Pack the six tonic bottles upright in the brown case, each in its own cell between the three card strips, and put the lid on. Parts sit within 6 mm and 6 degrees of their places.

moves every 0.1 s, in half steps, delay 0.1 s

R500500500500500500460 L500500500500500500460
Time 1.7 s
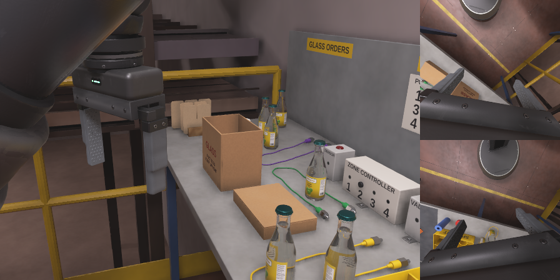C519 R477547357500600500426500568110e515469307 L435539479500600500426500568110e378468450

R502500508500508500460 L497500499500508500460
R508500518501520502460 L494502496501520502460e497488490
R517500532503536503462 L489502493503536503460
R523500545506550504500e495496504 L486504490506550504461
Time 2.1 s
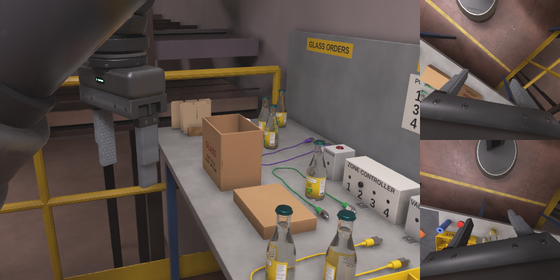C519 R478547360499600501433499574070e515469308 L435539478499600500433499574086e378468449

R529500556506564506500e494494508 L481504487506562506500
R534496565507574508500e499502517 L479504486505572509500
R535498569507578508500e509514527 L479506486505576509500
R537500570507578508500e507516529 L481508485507578508500
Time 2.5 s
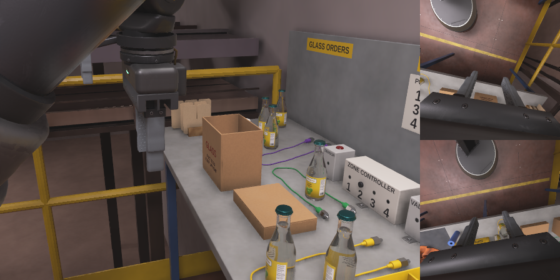C519 R484547371496600506473493596054e515469310 L431540476496600505472494596054e375464447

R538500572507578508500 L481506485507578508500e473488496
R538500572507578508500 L479504486507578508500e471498507
R535498570506578506500 L479506486507578508500
R535500570508578506500 L479508486505578509500e469498508
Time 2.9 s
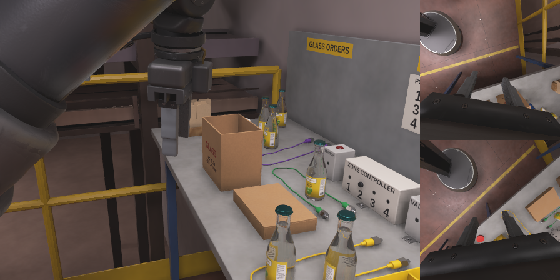C519 R492547386494599513528489596054e516473317 L427542473495599513527489596054e371461446

R538500572508580506500 L481506485505578509500e468500510
R540500571507580508500e490502539 L481506485507578508500
R540500571507578508500e481496540 L482506485507578508500
R537498570509578508500e483502544 L482508483505578509500e464506514
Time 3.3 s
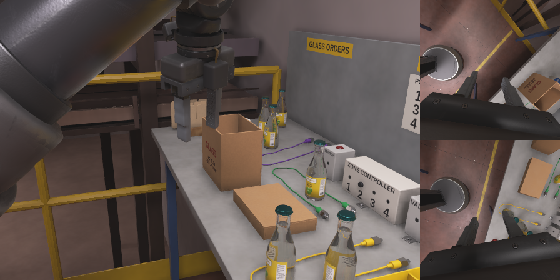C519 R499547398498598518570489571054e515475325 L423543470498598519568488572054e364461447

R537500568508578506500e484512549 L480508483505578509500
R540500571506580506500e484516556 L481508485507578508500
R540502571507580508500e477514560 L483508487507580508500e461510515
R539502569507578508500e469504559 L484508484505578509500e462520525
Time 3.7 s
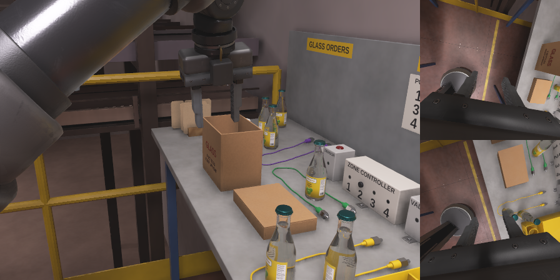C519 R508547414505597522598492516054e512476335 L419545466504597523598491518054e357461449

R538502565506576506500e465508560 L484510484505576509500e463518521
R536502564506574506500e464516564 L484510484504574507500e463508510
R531504555506564504500 L485510486504564507500
R524504543506550504500 L490508489504550505500
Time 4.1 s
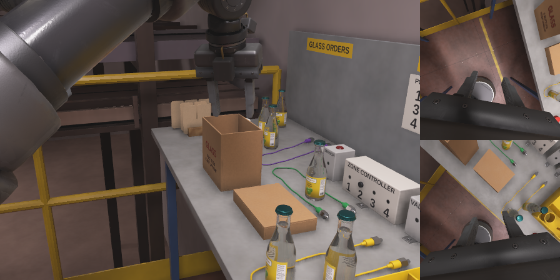C519 R515548427511597522593498464054e505479348 L416547463511597522594497466054e349464452

R517504528505534503500e477506533 L496506493503534503500
R511504513503520501500e484500516 L499504496503520501500
R504502505502510499500e490496508
L499500498500502500500
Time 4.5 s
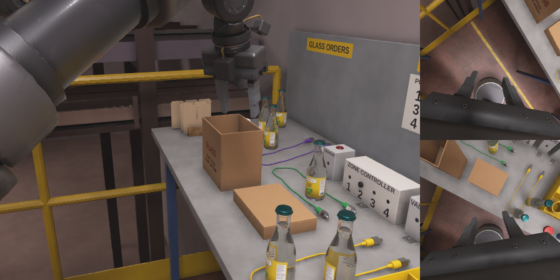C519 R518549432514597521584500445054e500481355 L415548462514597522585500447054e346465453

R500500500
hold
hold
hold
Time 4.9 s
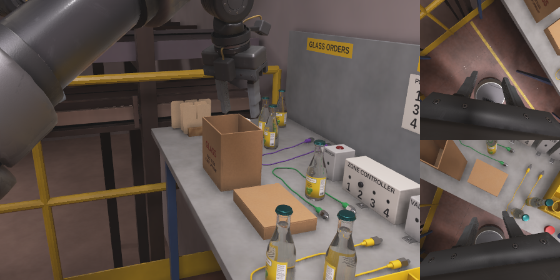C519 R518549432515596522583500444054e500481355 L415548462514597522584500446054e345465453

hold
B500500501
B500500508
B500500520
R497500503 L498500501 B500500534
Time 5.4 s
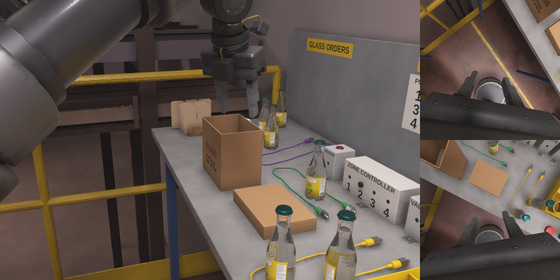C519 R517549434514596522584500445054e500481356 L413548462514597522585500447054e344465453

L494500502 B500500546
B500500557
R494498502 L494500502 B500500565
B500500570
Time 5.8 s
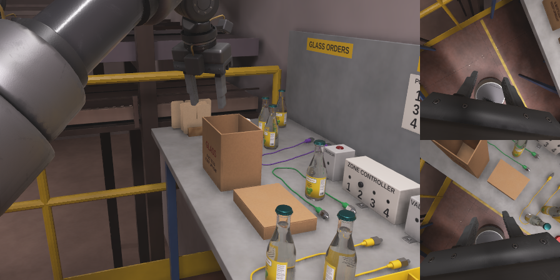C519 R500549453511597524591500458054e495481371 L393548466510597524592500461054e328465447

B500500574
R500498500500498500500 L499500498 B500500575
B500500573
R499500498 B500500568
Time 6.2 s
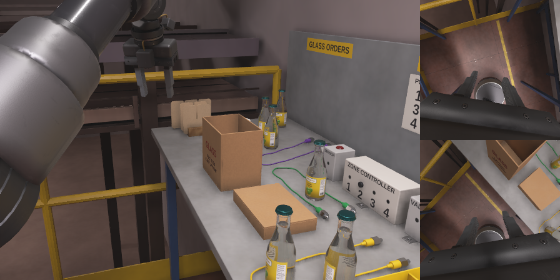C519 R469549476505597526598500480054e482481395 L362548464505597525598500482054e303465432

B500500562
B500500553
B500500543
R504500499 B500500531
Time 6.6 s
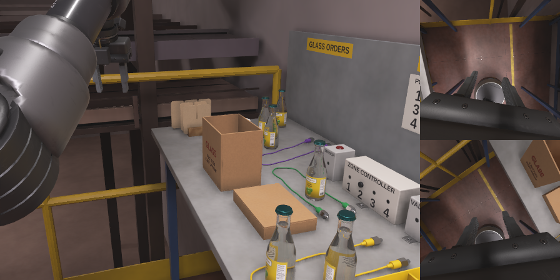C519 R441549488500597526600500498054e468481412 L338548458500597526600500500054e285465414

R504500501500502500500 L504500501 B500500518
R506500500 B501500506
L506498500 B505500500
L504498501 B511500499
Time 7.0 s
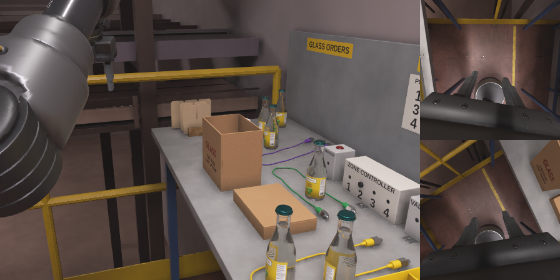C519 R434549491500597526600500502054e463481417 L332548456499597526600500505054e280465408

B518500499
B524500499
B531500500
B537500500
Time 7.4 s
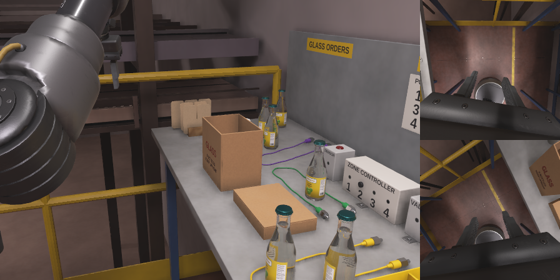C519 R435548498499596526600500502054e464481424 L334548462499597526600500504054e282465415

B542500500
B547500500
B552500500
B557500500
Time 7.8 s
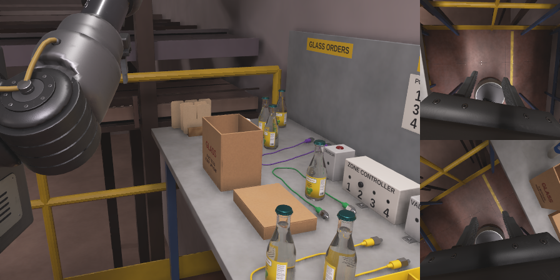C519 R438549518499597526600500502054e466481442 L336548483499597526600500504054e284465433

B561500500
R501502504 B563500500
B567500500
B569500500
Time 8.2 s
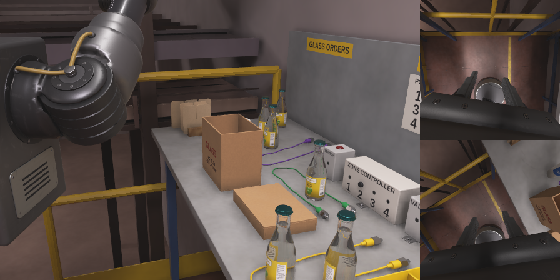C519 R441549545500597526600500502054e470481468 L340548510499597526600500504054e287465459

B572500500
B573500500
B572500500
B573500500
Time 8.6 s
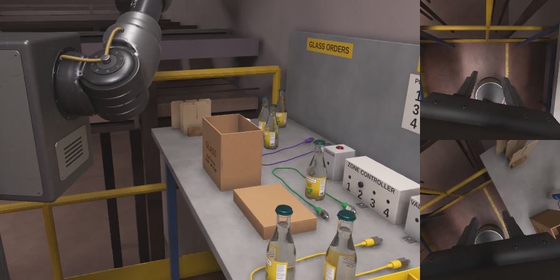C519 R445549577499597526600500502054e474481499 L344548541499597526600500504054e291465490

B573500500
B571500500
B568500500
B567500500
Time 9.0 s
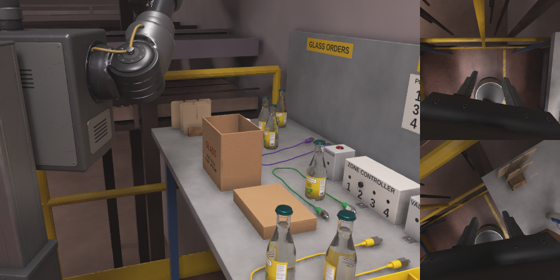C519 R449549608499597526600500502054e478481530 L348548573499597526600500504054e295465521

B563500500
B560500500
B555500500
B552500500
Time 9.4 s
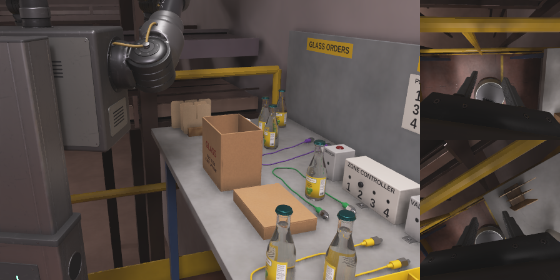C519 R453549635499597526600500502054e481481558 L351548600499597526600500504054e299465549

B547500500
B541500500
B535500500
B529500500
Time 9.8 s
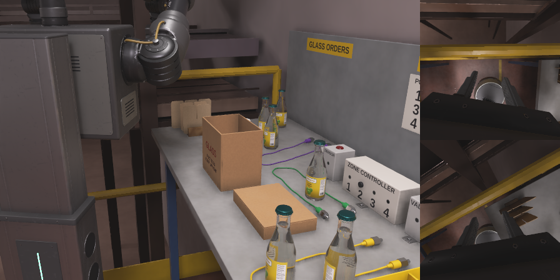C519 R455549654499597526600500502054e484481578 L354548619499597526600500504054e302465570

B523500499
B517500499
B510500500
B504500500
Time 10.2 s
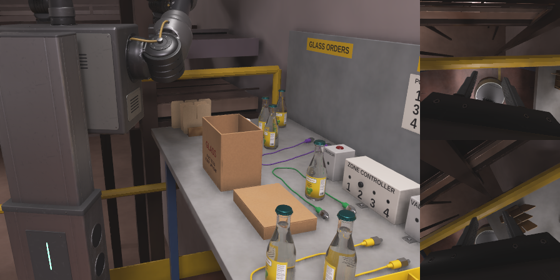C519 R457549663499597526600500502054e486481589 L355548628499597526600500504054e303465580

B500500496
B499500489
B500500480
R504502501 L505500503 B500500472
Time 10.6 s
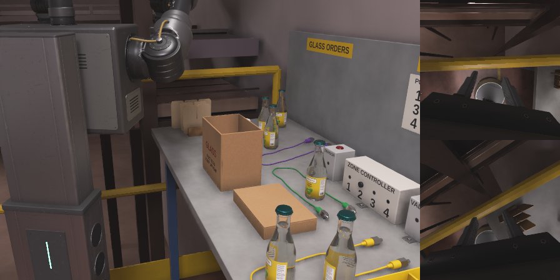C519 R460548662500597526600500500054e487481588 L357548629500597526600500502054e304465582

B500500465
B500500458
R501498497 B500500452
B500500446
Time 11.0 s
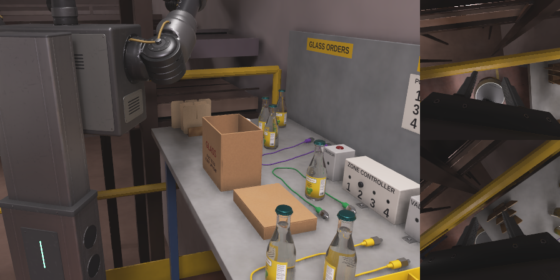C519 R478549655503597526599500488054e496481580 L373548634503597526600500491054e313465593

R501498497 B500500439
R504500499 L502500499 B500500434
B500500430
L504500499 B500500427
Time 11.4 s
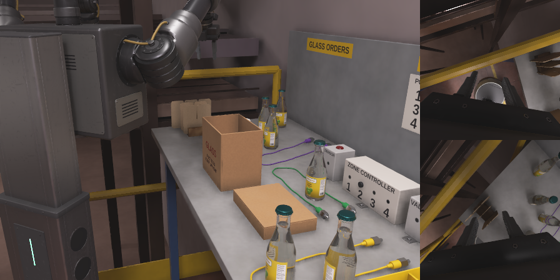C519 R506549639508597525595500470054e508481562 L398548638507597525596500472054e331465608

B500500423
B500500420
B500500418
R501500497 B500500418
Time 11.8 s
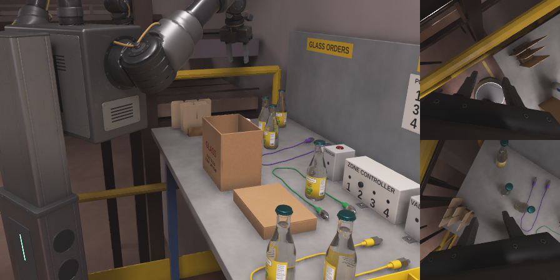C519 R535549612513597522586500448054e520481537 L431548636513597522587500451054e358465623

B500500416
L499498498 B500500417
B500500418
B500500420
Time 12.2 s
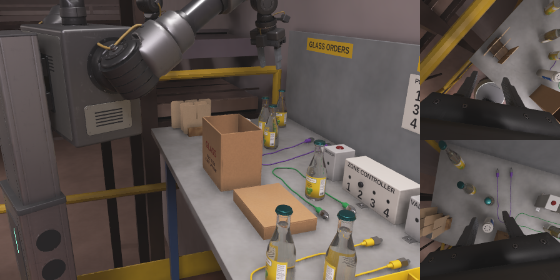C519 R559549576518597518570500429054e525481508 L464548626518597518572500430054e390465631

B500500422
B500500426
B500500430
B500500434
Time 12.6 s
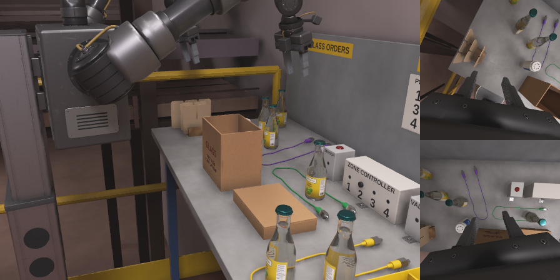C519 R572549538522597514551500414054e523481479 L491548609522597514554500416054e421465631

B500500439
B500500444
R499498503 L498500501 B500500451
B500500458
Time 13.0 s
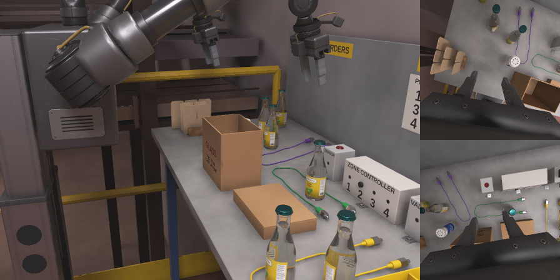C519 R576549508524597509535500406054e517481458 L509548592524597510538500407054e445465626

B500500464
R499500503 L499500503 B500500472
B500500479
L499500503 B500500487
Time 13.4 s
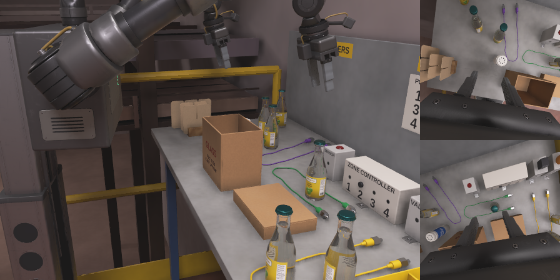C519 R576549491525597507526500403054e512481446 L518548581525597507528500404054e459465621

R499500504 L497500503 B500500494
hold
hold
hold
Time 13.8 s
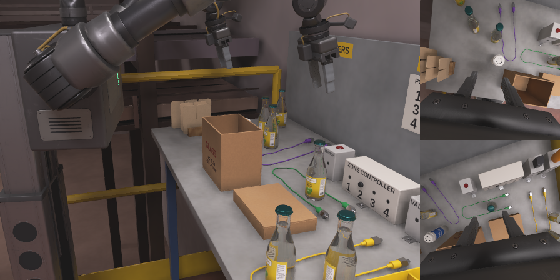C519 R576549488525597506524500403054e510481444 L519548580525597507526500404054e461465620

hold
hold
L510506511
L523516526
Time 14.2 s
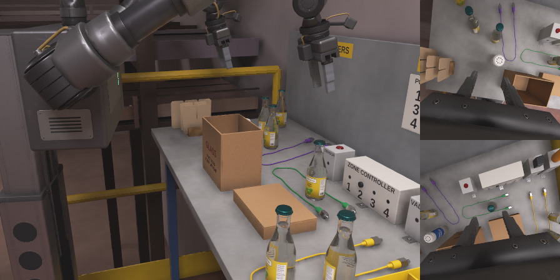C519 R576549489525597506524500403054e510481444 L519548580525597507526500404054e461465620

L539526542
L551534555e528548529
L563540566e533556531
L569544570
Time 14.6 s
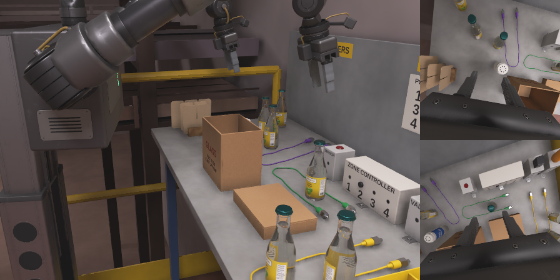C519 R576549489525597506524500403054e510481444 L527554589525597507526500404054e465471624

L570546574
L570546574502498499500e533556519
L571546576
L572548573e537558511
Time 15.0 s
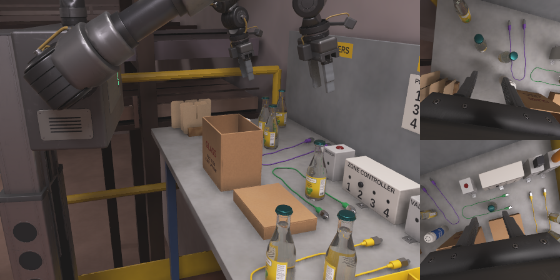C519 R576549489525597506524500403054e510481444 L542563604524597507527500404054e472482628

L570548572e536558507
L563544564
L550538551
L539528536e523538499
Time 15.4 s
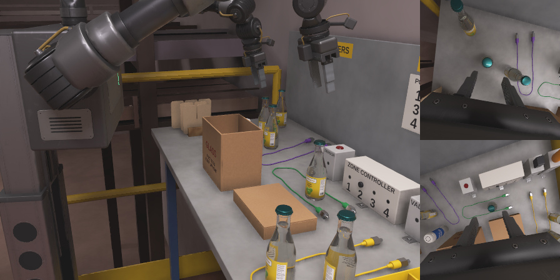C519 R576549489525597506524500403054e510481444 L555573618524597507527500404054e479493629

L521518520
L510510511499498498500
L503504503
hold
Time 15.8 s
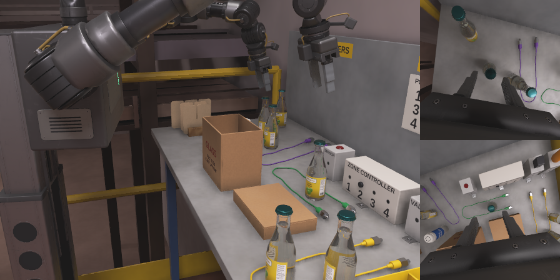C519 R576549489525597506524500403054e510481444 L559576622525597507528500404054e483498629

hold
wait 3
L501498497
hold
hold
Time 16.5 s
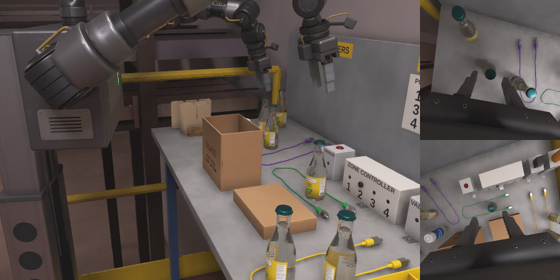C519 R576549489525597506524500403054e510481444 L559576622525597507528500404054e483498629

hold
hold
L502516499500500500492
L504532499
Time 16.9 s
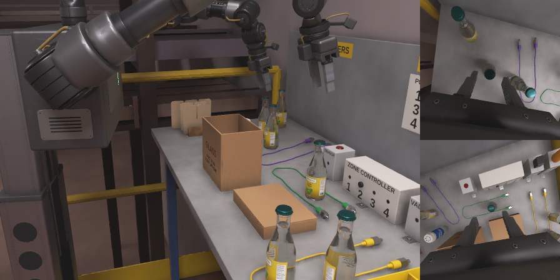C519 R576549489525597506524500403054e510481444 L559576621525597507528500404054e483498629

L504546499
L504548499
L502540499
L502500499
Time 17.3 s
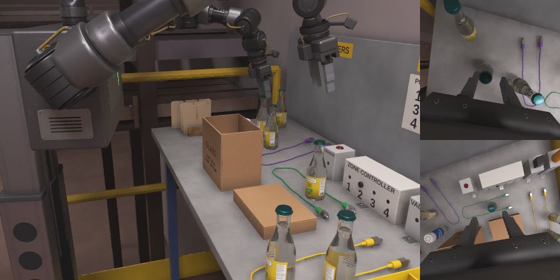C519 R576549489525597506524500403054e510481444 L560583622525597507528500404046e484502629

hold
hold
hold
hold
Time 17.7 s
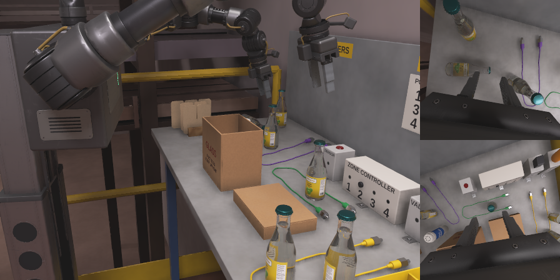C519 R576549489525597506524500403054e510481444 L560583621525597507528500404046e484502629

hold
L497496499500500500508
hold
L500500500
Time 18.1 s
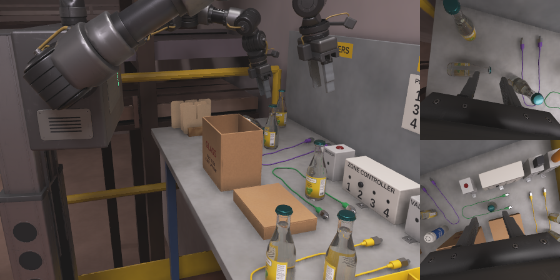C519 R576549489525597506524500403054e510481444 L560583622525597507528500404051e484502629

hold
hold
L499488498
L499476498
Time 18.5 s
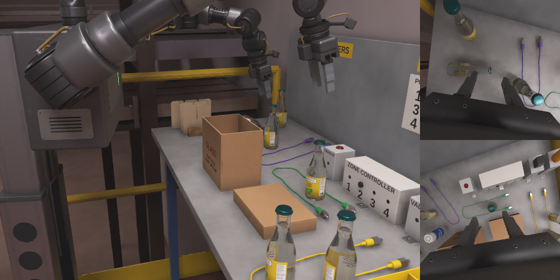C519 R576549489525597506524500403054e510481444 L560583622525597507528500404054e484502629

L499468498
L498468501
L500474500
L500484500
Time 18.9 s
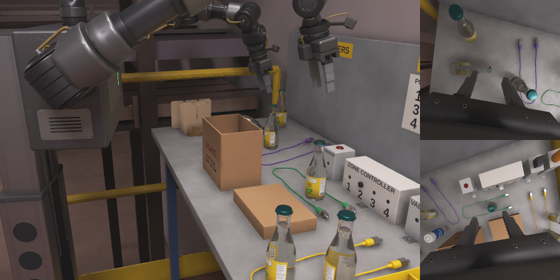C519 R576549489525597506524500403054e510481444 L560577622525597507528500404054e483500629

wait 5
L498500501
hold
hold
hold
